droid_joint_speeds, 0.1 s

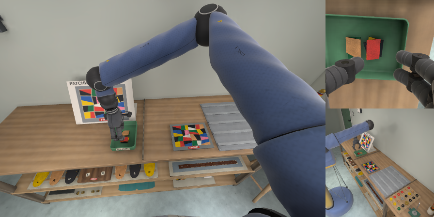R joints 102 0 -109 107 -68 5 16, 588 197 113, 1 1 -100, -100 1 -1, 46, tips 0 -35 177, 15 33 178, -15 33 178. Torso joints 723. Base. Head -5 45. Camera 139 -8 735, 70 -6 -71, -8 -100 0

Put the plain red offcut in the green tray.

[0.13, 0.07, 0.16, 0.39, -0.09, 0.04, 0.32, 0.39, 0.000, -0.083, 0.001, 0.000, 0.081, 0.001, 0.000, 0.081, 0.001, -0.001, 0.000, 0.000, 0.00, 0.00, 0.00]
